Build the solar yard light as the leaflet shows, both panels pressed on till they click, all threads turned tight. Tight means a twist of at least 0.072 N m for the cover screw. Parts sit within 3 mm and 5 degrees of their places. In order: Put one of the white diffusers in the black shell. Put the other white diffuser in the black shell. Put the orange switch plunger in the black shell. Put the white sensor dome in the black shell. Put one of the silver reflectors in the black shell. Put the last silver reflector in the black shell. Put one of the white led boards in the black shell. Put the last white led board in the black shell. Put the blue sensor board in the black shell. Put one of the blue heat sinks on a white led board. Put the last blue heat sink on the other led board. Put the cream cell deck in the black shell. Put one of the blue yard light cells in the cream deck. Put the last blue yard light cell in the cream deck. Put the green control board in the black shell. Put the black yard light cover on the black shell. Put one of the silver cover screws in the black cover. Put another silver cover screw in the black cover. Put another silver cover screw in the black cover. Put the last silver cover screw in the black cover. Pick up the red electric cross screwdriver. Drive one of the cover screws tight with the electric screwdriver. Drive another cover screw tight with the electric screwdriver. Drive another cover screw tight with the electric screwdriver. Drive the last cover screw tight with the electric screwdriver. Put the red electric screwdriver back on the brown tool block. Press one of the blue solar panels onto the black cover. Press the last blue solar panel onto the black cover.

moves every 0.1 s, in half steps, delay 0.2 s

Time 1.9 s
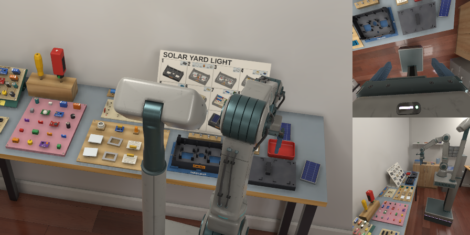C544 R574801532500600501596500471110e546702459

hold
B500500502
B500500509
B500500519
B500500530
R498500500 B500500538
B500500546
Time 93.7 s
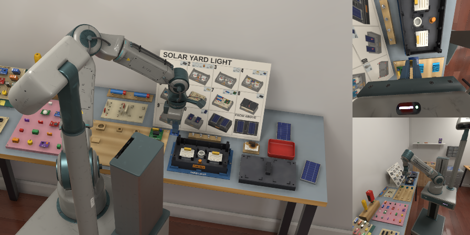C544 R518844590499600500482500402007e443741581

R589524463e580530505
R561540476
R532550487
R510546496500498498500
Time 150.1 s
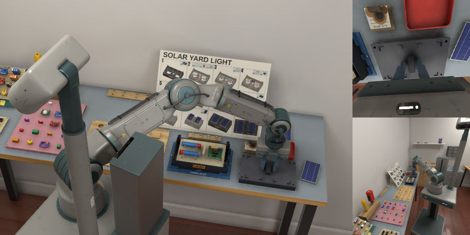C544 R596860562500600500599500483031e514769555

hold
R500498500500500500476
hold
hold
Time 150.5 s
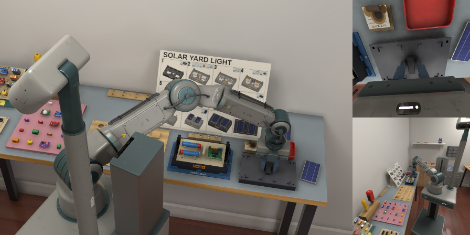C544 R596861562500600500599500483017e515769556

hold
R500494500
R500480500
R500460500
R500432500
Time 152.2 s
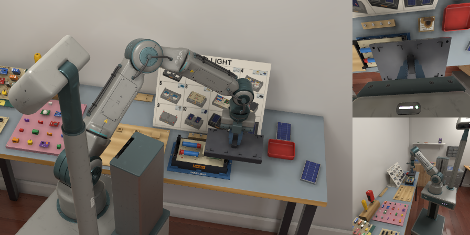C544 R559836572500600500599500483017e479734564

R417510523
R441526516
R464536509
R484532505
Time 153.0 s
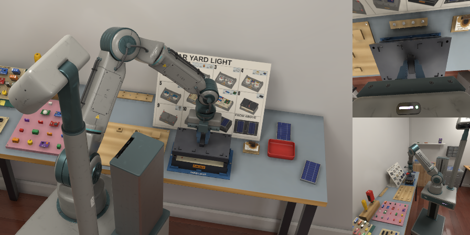C544 R536844578500600500599500483017e468730566

R500500500
R500502500
R500506500
R500510500
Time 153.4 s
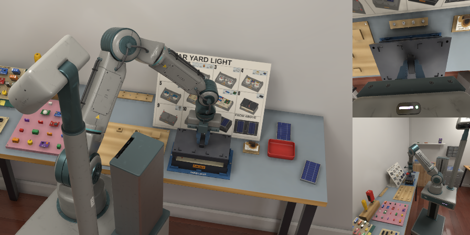C544 R536844578500600500599500483017e469730566

R500512500
R500510500
R500510500
R500510500
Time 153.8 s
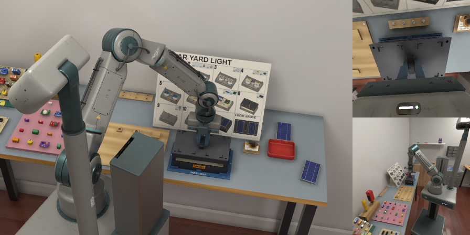C544 R536847578500600500599500483017e469731567

R500512500
R500512500
R500510500
R500510500
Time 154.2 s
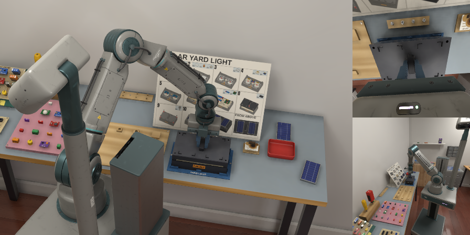C544 R536849578500600500599500483017e471733567

R500508500
hold
hold
R500500500
hold
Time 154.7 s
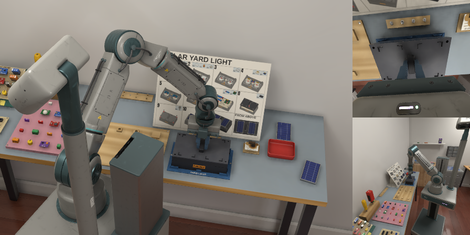C544 R536850578500600500599500483017e471733568

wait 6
R500500500500500500510
R500500500500500500507
hold
R500490502
R502478506
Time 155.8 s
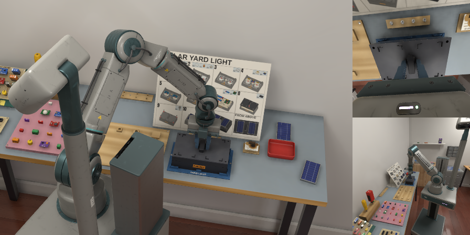C544 R537850578500600500599500483024e471733568

R515474525
R532476549500500500496
R549486572
R559494582
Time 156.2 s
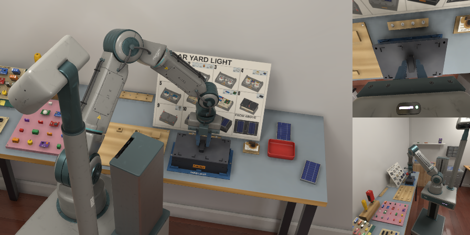C544 R538846582500600500599500483022e471734569

R553510580
R545526570
R530542547
R515550519
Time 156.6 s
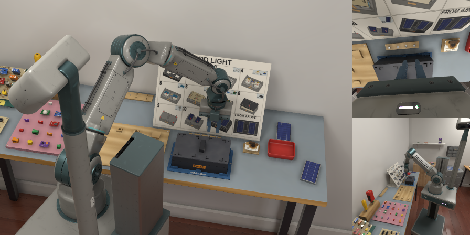C544 R550847600500600500599500483020e477745575

R502544504e508528514
R500530500
R498516500500502500500
R500506500
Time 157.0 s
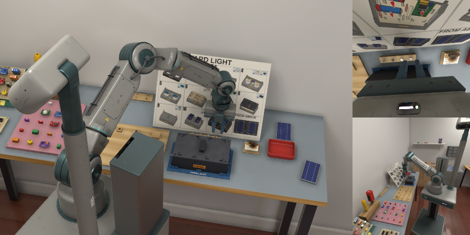C544 R552856602500600500599500483020e480752578

hold
hold
R500508500
R500516498
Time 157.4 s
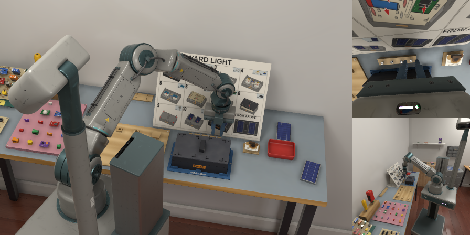C544 R552857602500600500598500482020e480753578

R498522498500498500500
R498520500
R498516500
R500510500
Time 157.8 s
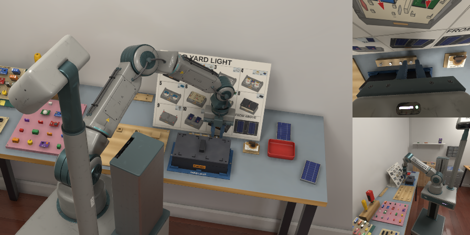C544 R552861602500600500599500483020e481755579

hold
hold
R500500500500500500480
hold
hold
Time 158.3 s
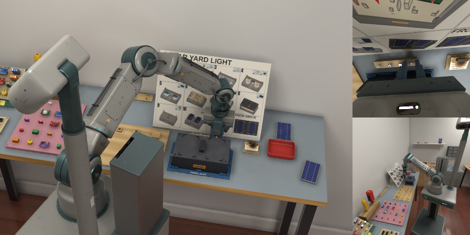C544 R552862602500600500599500483020e482755579

hold
R500496500
R500482500
R500462500
R500432498
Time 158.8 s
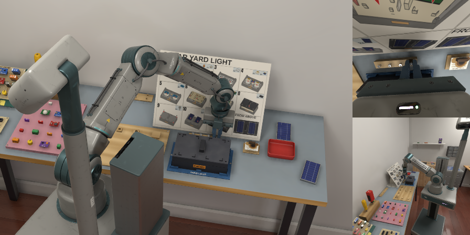C544 R552862602500600500599500483008e481755579

R504412492
R519424467
R536450441
R542478430e523486475
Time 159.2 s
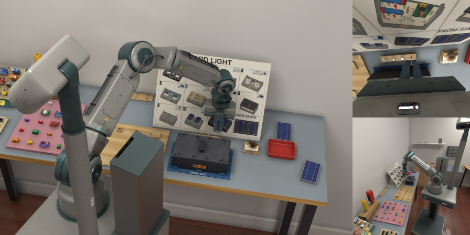C544 R553847601500600500599500483008e479746574

R536494441
R521508463
R511514482
R504512492
